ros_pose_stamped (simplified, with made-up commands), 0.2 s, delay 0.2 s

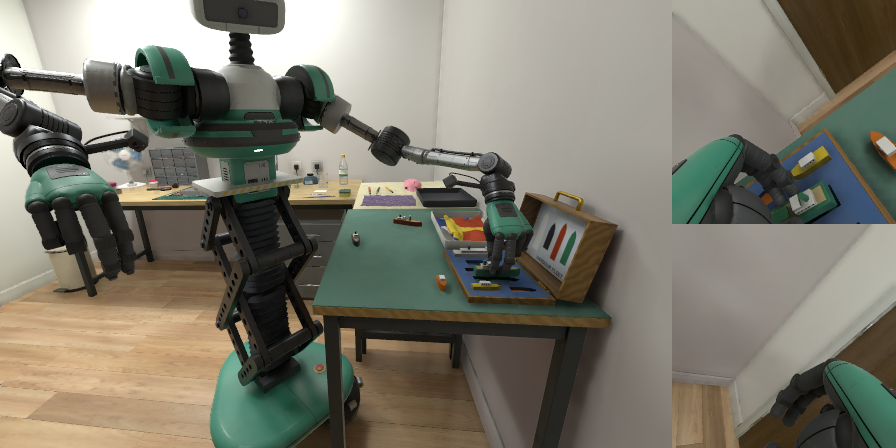R 414 -396 200, 25 2 -97, 97 9 25, 21, tips 14 29 124, 24 65 125, 7 65 126, -10 40 66, -21 39 60. L 628 230 51, 0 1 -100, -66 75 1, 15, tips 15 -30 124, 24 -60 126, 7 -61 125, -10 -42 56, -22 -42 51. Base. Camera 845 -413 347, -72 63 -30, 67 74 -4
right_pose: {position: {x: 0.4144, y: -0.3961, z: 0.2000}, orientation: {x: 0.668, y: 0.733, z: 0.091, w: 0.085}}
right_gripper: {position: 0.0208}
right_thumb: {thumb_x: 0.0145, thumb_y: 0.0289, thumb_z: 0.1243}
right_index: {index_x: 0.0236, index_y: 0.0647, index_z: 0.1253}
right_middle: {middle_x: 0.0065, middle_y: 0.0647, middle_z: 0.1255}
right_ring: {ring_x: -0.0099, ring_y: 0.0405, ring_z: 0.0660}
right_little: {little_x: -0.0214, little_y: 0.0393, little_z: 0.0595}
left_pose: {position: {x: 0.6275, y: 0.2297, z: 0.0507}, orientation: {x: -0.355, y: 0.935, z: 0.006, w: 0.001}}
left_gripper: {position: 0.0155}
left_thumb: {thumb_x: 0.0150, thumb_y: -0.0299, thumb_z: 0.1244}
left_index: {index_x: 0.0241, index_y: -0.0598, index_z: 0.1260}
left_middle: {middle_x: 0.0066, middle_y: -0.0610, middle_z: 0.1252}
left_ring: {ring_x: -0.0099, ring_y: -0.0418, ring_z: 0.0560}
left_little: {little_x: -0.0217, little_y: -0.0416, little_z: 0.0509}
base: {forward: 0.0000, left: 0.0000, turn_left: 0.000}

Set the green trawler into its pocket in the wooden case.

right_pose: {position: {x: 0.4141, y: -0.3959, z: 0.2002}, orientation: {x: 0.667, y: 0.734, z: 0.091, w: 0.086}}
right_gripper: {position: 0.0209}
right_thumb: {thumb_x: 0.0144, thumb_y: 0.0287, thumb_z: 0.1243}
right_index: {index_x: 0.0238, index_y: 0.0651, index_z: 0.1254}
right_middle: {middle_x: 0.0066, middle_y: 0.0652, middle_z: 0.1247}
right_ring: {ring_x: -0.0099, ring_y: 0.0405, ring_z: 0.0656}
right_little: {little_x: -0.0208, little_y: 0.0396, little_z: 0.0596}
left_pose: {position: {x: 0.6271, y: 0.2290, z: 0.0461}, orientation: {x: -0.377, y: 0.926, z: 0.015, w: 0.025}}
left_gripper: {position: 0.0008}
left_thumb: {thumb_x: 0.0180, thumb_y: -0.0469, thumb_z: 0.1194}
left_index: {index_x: 0.0223, index_y: -0.0502, index_z: 0.1229}
left_middle: {middle_x: 0.0059, middle_y: -0.0539, middle_z: 0.1223}
left_ring: {ring_x: -0.0099, ring_y: -0.0428, ring_z: 0.0560}
left_little: {little_x: -0.0210, little_y: -0.0408, little_z: 0.0515}
base: {forward: 0.0000, left: 0.0001, turn_left: 0.000}
